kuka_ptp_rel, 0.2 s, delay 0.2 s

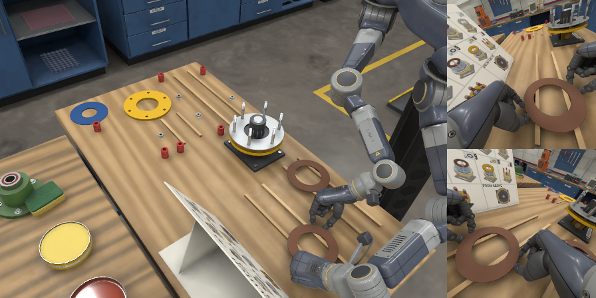R joints -61 68 -82 32 28 -85 137, 340 339 17, 20 31 -93, 88 -47 4, 7, tips 14 32 125, 15 63 126, 6 44 74, -10 40 66, -20 34 61. L joints 82 56 -68 54 95 -87 -61, 413 471 19, -16 -33 -93, -85 52 -4, 6, tips 14 -32 124, 15 -62 125, 6 -44 74, -10 -40 66, -19 -34 60. Torso joints 623. Base. Camera 696 921 896, -8 -71 -70, -100 8 4

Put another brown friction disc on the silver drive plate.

R: PTP_REL {A1 0.25, A2 0.23, A3 0.10, A4 0.45, A5 -0.01, A6 -0.37, A7 -0.16}
R: GRIP(5.8)
L: PTP_REL {A1 0.21, A2 0.14, A3 0.12, A4 0.74, A5 -0.01, A6 -0.25, A7 0.65}
L: GRIP(5.6)
